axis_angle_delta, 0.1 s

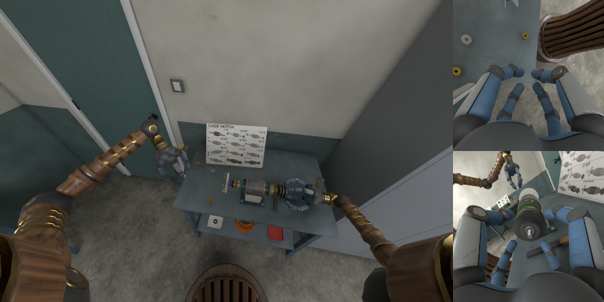R 537 -347 115, 17 98 1, 23 -4 -97, 89, tips 0 -54 178, 55 0 179, 0 55 179, -54 0 179. L 587 248 217, -26 -33 -91, -70 -58 41, 31, tips 0 22 179, 26 0 180, 0 -28 179, -27 0 180. Base. Head 0 46. Camera 117 -1 895, 69 0 -72, 0 -100 0

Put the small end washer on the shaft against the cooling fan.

right position: -0.5 -2.9 0.3; rotation: -1.00 0.04 0.00 1.9; gripper: 7.7; thumb: 0.0 0.8 0.0; index: -0.8 0.0 0.0; middle: 0.0 -0.8 0.0; ring: 0.9 0.0 0.0
left position: 0.4 -1.0 -0.5; rotation: 0.53 0.63 0.56 1.3; gripper: 1.6; thumb: 0.0 -0.5 -0.1; index: -0.7 0.0 -0.1; middle: 0.0 1.1 -0.1; ring: 0.7 0.0 -0.1
base: 0.0 0.0 0.0
head: -0.1 0.2
